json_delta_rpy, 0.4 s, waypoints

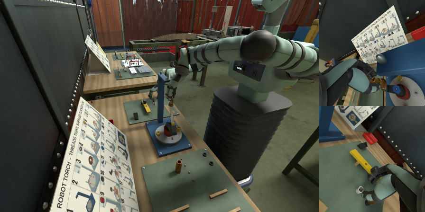R 491 -361 57, 0 0 -100, 100 2 0, 29, tips 13 18 104, 20 60 105, 6 60 105. L 520 6 272, 1 -3 -100, -78 -62 1, 19, tips 13 -24 105, 20 -55 105, 6 -55 106. Base. Camera 781 569 624, -28 -79 -55, -95 32 1

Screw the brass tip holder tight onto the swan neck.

{"right": {"position": {"x": 0.3, "y": 0.9, "z": 0.8}, "thumb": {"thumb_x": 0.1, "thumb_y": 0.0, "thumb_z": 0.0}}, "left": {"position": {"x": 0.0, "y": 1.0, "z": 0.2}, "rotation": {"roll": 0.7, "pitch": 0.0, "yaw": 2.5}, "thumb": {"thumb_x": 0.0, "thumb_y": 0.7, "thumb_z": 0.0}, "index": {"index_x": -0.2, "index_y": -0.8, "index_z": -0.1}, "middle": {"middle_x": 0.0, "middle_y": 0.1, "middle_z": 0.0}}, "base": {"forward": 0.1, "left": -0.2, "turn_left": 0.0}}
